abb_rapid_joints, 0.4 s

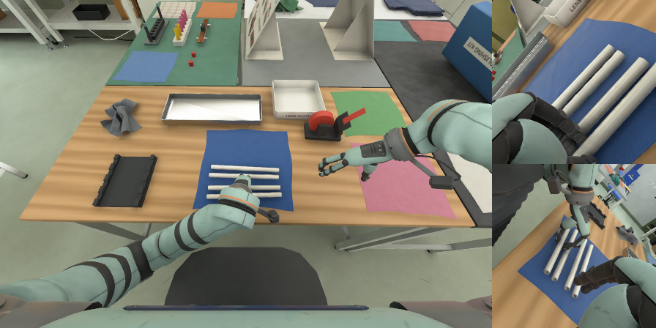R joints 22 84 -16 132 124 -71 -16, 338 -238 952, 0 0 -100, 17 98 0, 81, tips 13 -10 103, 18 89 104, 3 90 105. L joints 24 9 -55 126 39 -141 109, 332 3 838, 0 1 -100, -100 2 0, 10, tips 14 -27 105, 18 -51 105, 4 -50 104. Torso joints 239. Base. Head 0 52. Camera 131 -2 1349, 51 0 -86, 0 -100 0
T_ROB_R: MoveAbsJ [21.6,83.9,-15.8,131.8,124.2,-71.2,-15.9], vmax, fine, tool0;
T_ROB_R: g_MoveTo 80.6;
T_ROB_R: Set_thumb [12.7,-10.4,103.3];
T_ROB_R: Set_index [17.8,89.0,104.3];
T_ROB_R: Set_middle [3.4,89.7,105.3];
T_ROB_L: MoveAbsJ [24.1,8.6,-54.9,126.3,39.1,-140.6,109.2], vmax, fine, tool0;
T_ROB_L: g_MoveTo 10.4;
T_ROB_L: Set_thumb [13.8,-27.3,104.7];
T_ROB_L: Set_index [17.9,-50.7,105.0];
T_ROB_L: Set_middle [4.1,-49.9,104.2];
Set_torso [239.0];
Set_base [0.0,0.0,0.0];
Set_head [0.0,51.6];

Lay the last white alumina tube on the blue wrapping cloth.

T_ROB_R: MoveAbsJ [21.8,83.9,-15.8,131.7,124.3,-71.2,-15.8], vmax, fine, tool0;
T_ROB_R: Set_thumb [12.6,-10.3,103.3];
T_ROB_R: Set_middle [3.4,89.6,105.3];
T_ROB_L: MoveAbsJ [24.0,9.0,-54.7,126.2,39.4,-140.1,109.1], vmax, fine, tool0;
T_ROB_L: g_MoveTo 16.6;
T_ROB_L: Set_thumb [13.9,-25.2,104.8];
T_ROB_L: Set_index [17.9,-54.5,105.3];
T_ROB_L: Set_middle [4.2,-54.9,104.7];
Set_base [0.0,-0.1,0.0];
